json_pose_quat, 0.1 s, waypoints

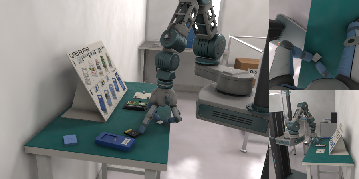R 272 229 -8, 0 4 -100, 99 -16 0, 19, tips 0 -19 128, 124 0 138, 0 19 128, -124 0 138. Base. Camera -94 1029 429, 50 -81 -32, -84 -54 3
{"arm": {"position": [0.272, 0.229, -0.008], "rotation": [0.014, -0.763, -0.646, -0.014], "gripper": 0.019, "thumb": [0.000, -0.019, 0.128], "index": [0.124, 0.000, 0.138], "middle": [0.000, 0.019, 0.128], "ring": [-0.124, 0.000, 0.138]}, "base": [0.000, 0.000, 0.000]}

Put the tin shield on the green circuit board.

{"arm": {"rotation": [0.010, -0.763, -0.646, -0.016], "gripper": 0.018, "thumb": [0.000, -0.016, 0.128], "index": [0.123, 0.000, 0.138], "middle": [0.000, 0.016, 0.128]}}
